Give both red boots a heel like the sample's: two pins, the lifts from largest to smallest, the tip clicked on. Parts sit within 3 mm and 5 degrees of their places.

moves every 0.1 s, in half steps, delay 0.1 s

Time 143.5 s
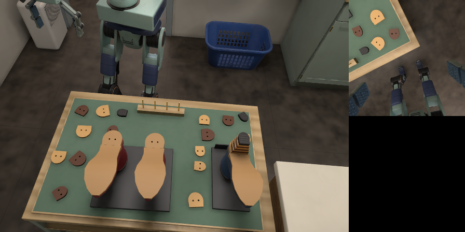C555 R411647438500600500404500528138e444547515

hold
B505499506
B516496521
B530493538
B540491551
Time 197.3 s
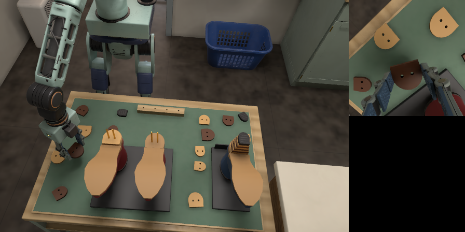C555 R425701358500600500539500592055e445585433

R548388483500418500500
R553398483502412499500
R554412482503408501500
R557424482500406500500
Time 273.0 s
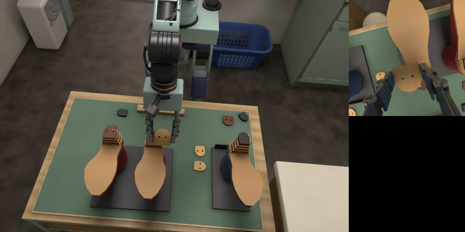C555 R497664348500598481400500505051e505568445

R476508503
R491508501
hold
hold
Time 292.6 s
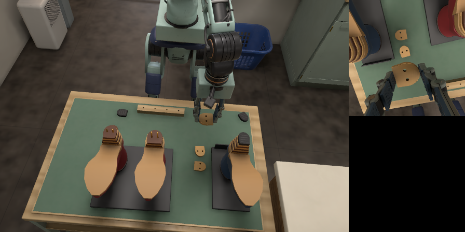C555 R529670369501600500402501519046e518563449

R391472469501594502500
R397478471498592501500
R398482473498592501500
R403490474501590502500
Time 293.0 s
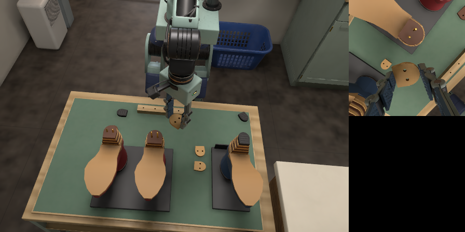C555 R509664364500600500431500572046e515565447

R414498477500582500500
R433504482498568501500
R450508486499554503500
R467510492499534503500
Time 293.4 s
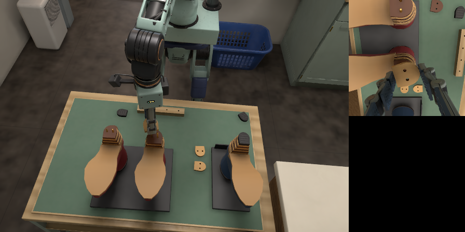C555 R488664358500600500491500600046e511572440

R484512496500516500500
R493506500500508500500
hold
hold
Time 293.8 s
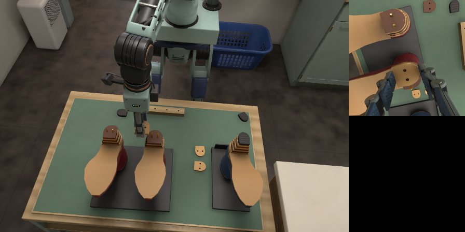C555 R485666358500600500504500600046e510573439

hold
R513502499
R525504499
R534506498
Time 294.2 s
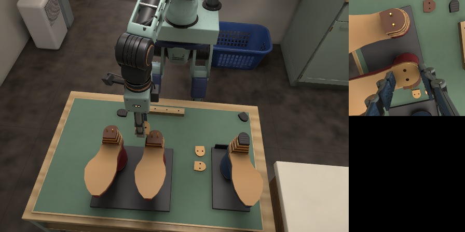C555 R487666357500600500504500600046e511572439

R534508498500502500500
R527508498
R520508498
R512508500
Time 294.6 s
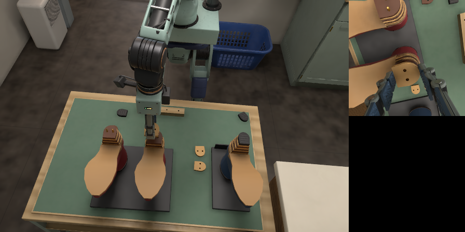C555 R493667357500600500505500600046e514572439

R505510501
R500508500
R500510500
R500512500
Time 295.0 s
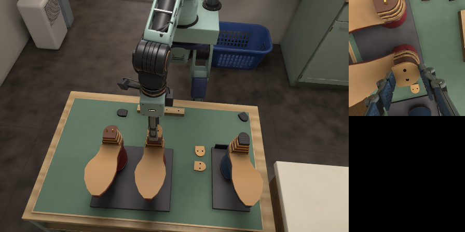C555 R494669357500600500505500600046e514573438

R500514500
hold
R500504500
R500500500
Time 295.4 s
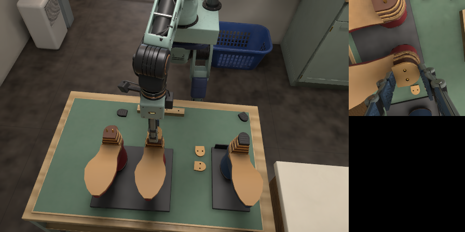C555 R494672357500600500505500600046e514573438

hold
R500502500
R500514500
R500526500
R500526500500498500500
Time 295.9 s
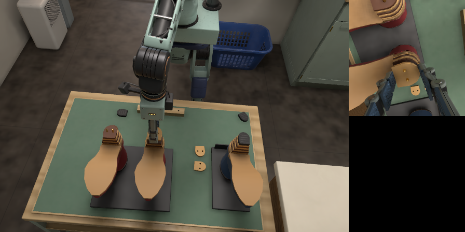C555 R494675357500600500505500600046e514574437

R500518500500498500511
hold
R500502500
hold
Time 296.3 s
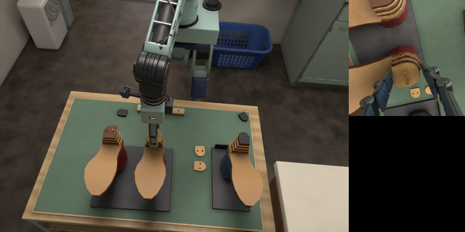C555 R494677357500600500504500600058e514575436

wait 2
R500494500
R498488501
R492478502498498501500
R483472503500494500500
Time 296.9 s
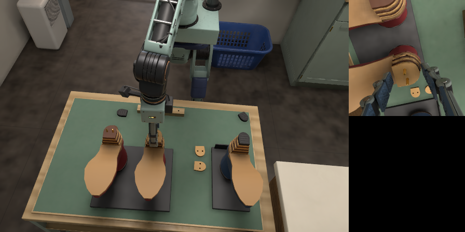C555 R494675357500600500504500600058e514574437

R462472514500482500500
R440478524500468500500
R425496542500450500500
R423518558500434500500
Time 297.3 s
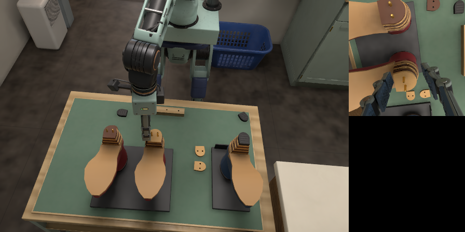C555 R484670361499600500485500599058e508570442

R429542565500426500500e448482533
R437558566500422500500
R440572564500424500500
R445578556502432499500
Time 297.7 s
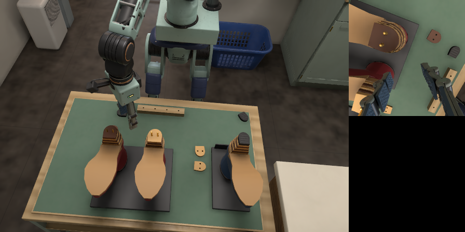C555 R468680376500600499434501575058e497568448

R446584551503438501500
R445588544500444500500
R451586539500452500500
R457580530500460500500
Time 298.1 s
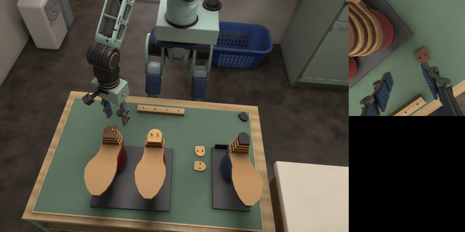C555 R457699386500600500408501539058e485573447

R470566520500472500500
R482554513501484502500
R490538506499492503500
R497522502
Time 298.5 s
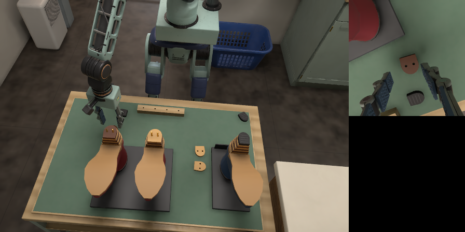C555 R451713391500600500402500521058e479580444

R498508501500500500500
hold
hold
hold
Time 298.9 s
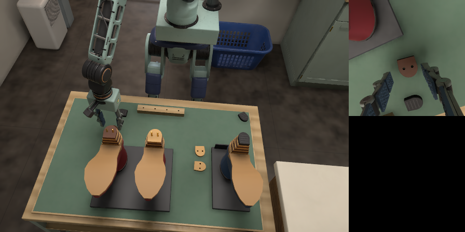C555 R450715391500600500402500520058e478580444

R500510500
R498524501500498500500
R497532499
R497534499
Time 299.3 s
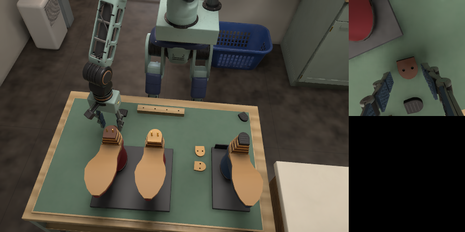C555 R450719391500600500402500519058e477583442

R498528501
R500520500
R500512500
R500508500
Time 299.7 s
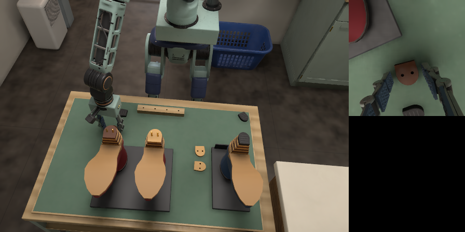C555 R450724391500600500402500519058e476586440

hold
hold
R500498500500500500472
hold
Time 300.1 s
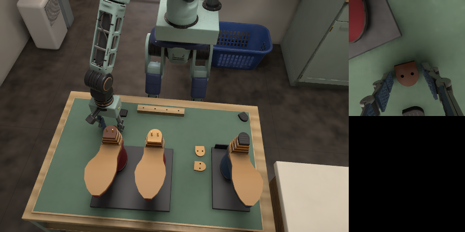C555 R450725391500600500402500519055e476586440

R500500500
hold
hold
hold
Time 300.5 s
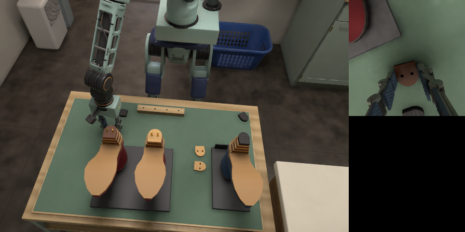C555 R450724391500600500402500519041e476586440

hold
hold
R500494500
R500484500
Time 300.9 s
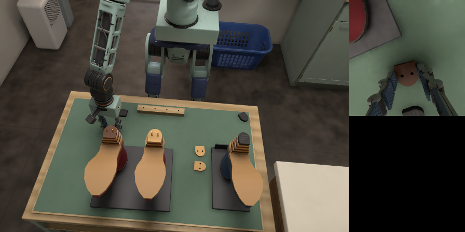C555 R450724391500600500402500519041e476586440

R503462498
R509440495
R520418490
R533404485500498500500
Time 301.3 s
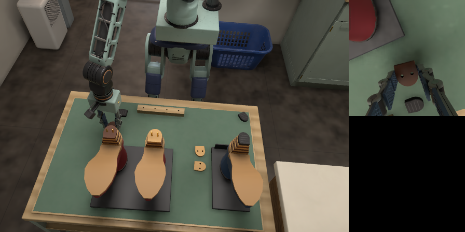C555 R452712390500600500402500519041e480578445

R543394479
R551396472502498499500
R557402466502498499500
R560406460502496499500
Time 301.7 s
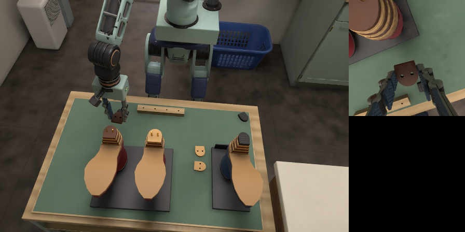C555 R463689384500600500402500518041e490568451

R562410451500496500500
R564414443500496500500
R565424433500494500500
R565440426500492500500
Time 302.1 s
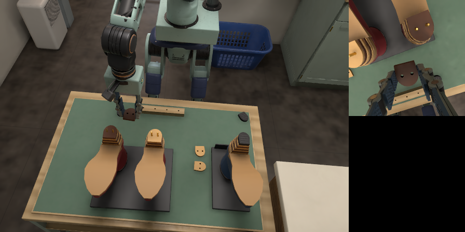C555 R477669371500600500401500514041e498565450

R566458419499490498500
R561476419499490498500
R551494430500492500500
R540508446500492500500
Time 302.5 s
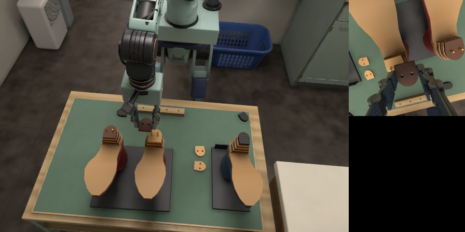C555 R489663356500600500400500508041e501571442

R523514468
R511512484497498499500
hold
R502502499
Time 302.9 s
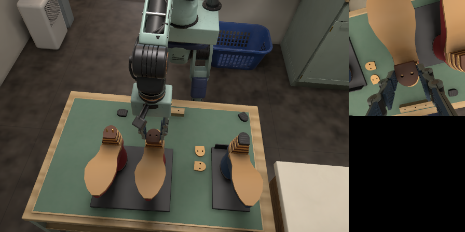C555 R494665350500600500400500504041e503577436

hold
hold
R501502509
R501504518
R500506523500498500500
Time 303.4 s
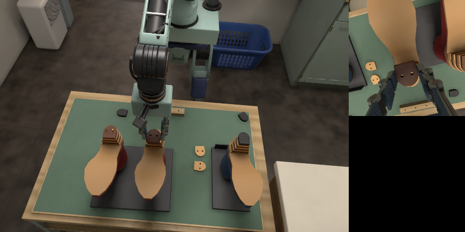C555 R494666351500600500400500504041e503576437

R501506525
R501508521
R501508513
R500510507
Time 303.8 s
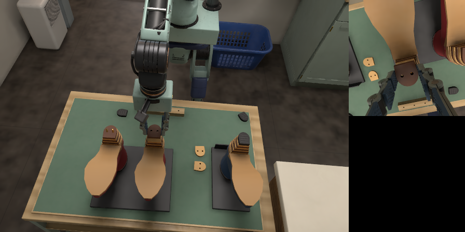C555 R494667356500600499400500503041e503573440

R499508503
R501508502
R500510500
R500514500
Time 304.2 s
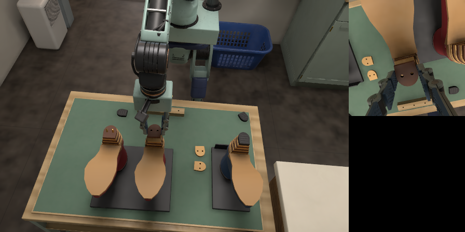C555 R494669356500600500400500503041e503573440

R500514500
hold
hold
R500500500
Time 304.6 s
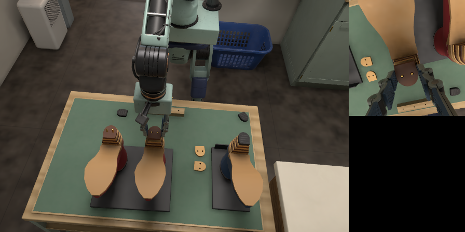C555 R494671356500600500400500503041e503573440

hold
R500502500
R500514500
R501524502500500500515
R501518502
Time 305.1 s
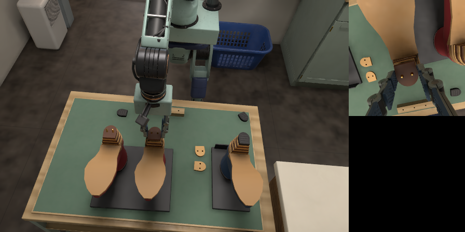C555 R494674356500600500400500503041e503574439

Re493502500
hold
hold
hold
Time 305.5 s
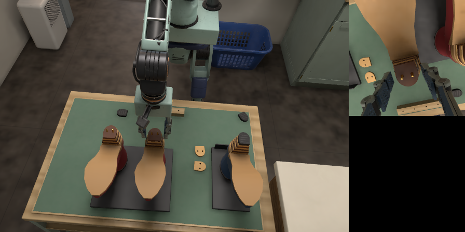C555 R495675357500600500400500503056e502574439

R498494501
R500488500500502500500
R505476501503508501500
R514466501503518501500
R532468502504538500500
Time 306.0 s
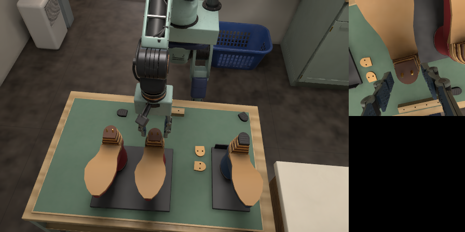C555 R495671357500600501400500508056e503573440

R549476504506558499500
R563492504508572498500
R574508503507580496497
R575534497506582494500
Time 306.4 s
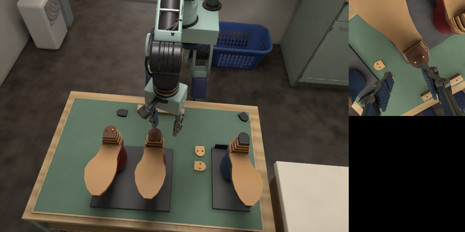C555 R505667357502600504411500545056e509573439

R574558495508582493500
R569578491507578491500
R564588490504570491500
R558596491500562493500
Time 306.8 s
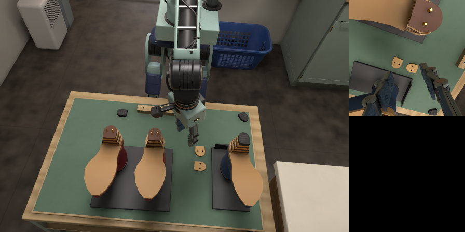C555 R521679356510599506454499589053e516577434

R550598491500556493500
R542596492500548493500
R533588492500540496500
R523572496498528497500
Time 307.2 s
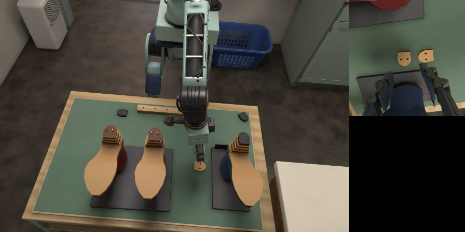C555 R533703354518598501499499600053e522587427

R515556498498516497500
R506540499499508498500
R502522499
R502508499
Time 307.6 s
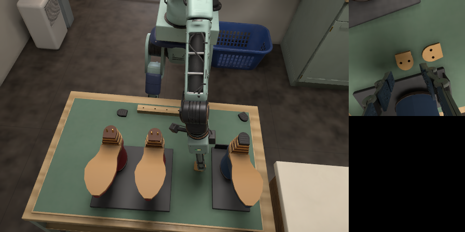C555 R536714353519598498511499599053e523592424

hold
R500500500
hold
R498502501
R497510499
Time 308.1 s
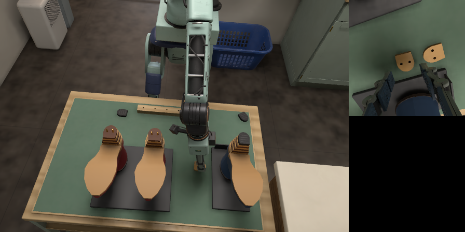C555 R536715353519598498511500599053e523592424

R495522499
R495530499
R495534499
R497528499
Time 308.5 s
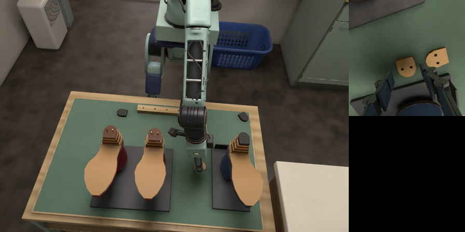C555 R535721353519598498511500599053e522596422

R500520500
R500512500
R500508500
hold
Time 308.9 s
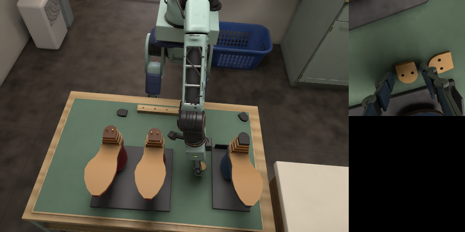C555 R535724353519598498511500599053e522598421

hold
R500500500500502500473
hold
hold
